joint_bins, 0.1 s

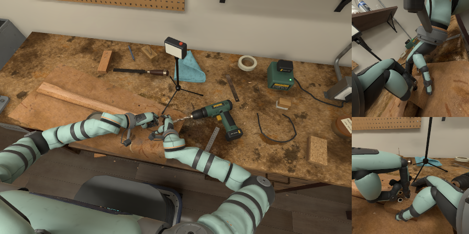R joints 36 45 -67 118 16 -61 139, 423 -39 23, 17 69 -71, 97 -23 1, 67, tips 11 0 105, 18 79 105, 2 80 106. L joints 36 31 -54 113 40 -57 47, 414 -33 45, 15 -31 -94, -67 67 -33, 0, tips 18 -37 67, 14 -45 106, 5 -37 63. Torso joints 334. Base. Camera 119 -211 750, 44 12 -89, 20 -98 -4

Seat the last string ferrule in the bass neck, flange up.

128 128 128 128 128 128 128 164 128 128 128 128 128 128 128 128 128 128 128 128 128 128 128 128 0 128 128 128 128 128 128 128 128 128 128 128 128 128
